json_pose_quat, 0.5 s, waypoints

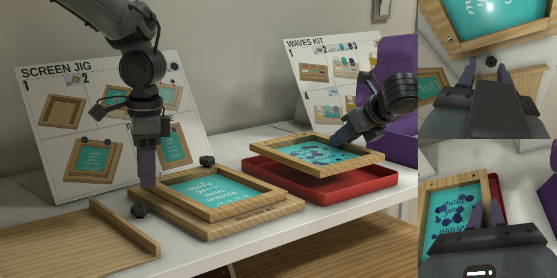R 461 -241 78, 76 8 -64, 11 -99 0, 19. L 444 244 78, 0 1 -100, -96 28 0, 50. Base. Camera -548 622 450, 85 -44 -27, -46 -89 -1
{"right": {"position": [0.461, -0.241, 0.078], "rotation": [0.020, -0.905, -0.049, -0.423], "gripper": 0.019}, "left": {"position": [0.444, 0.244, 0.078], "rotation": [0.002, -0.598, 0.801, 0.003], "gripper": 0.050}, "base": [0.000, 0.000, 0.000]}

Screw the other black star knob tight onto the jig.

{"right": {"rotation": [0.022, -0.904, -0.049, -0.423], "gripper": 0.000}, "left": {"position": [0.434, 0.264, 0.055], "rotation": [0.002, -0.760, 0.650, 0.003]}}
